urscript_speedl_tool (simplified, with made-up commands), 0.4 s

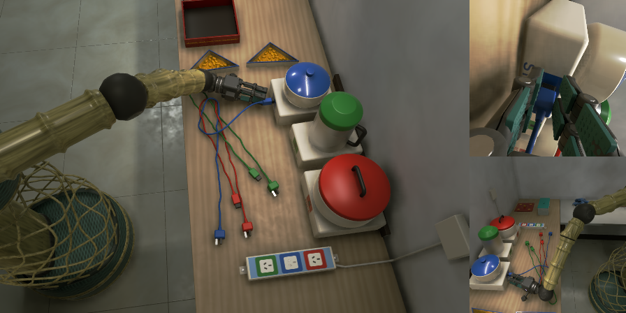R 105 1042 757, 97 10 -23, 10 -100 -1, 23. Camera 1092, 1 90 43, 100 -1 0

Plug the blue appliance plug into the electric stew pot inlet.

speedl(in_tool([0.001, 0.002, 0.007, 0.03, 0.00, 0.07]), a=5)
rq_move(255)
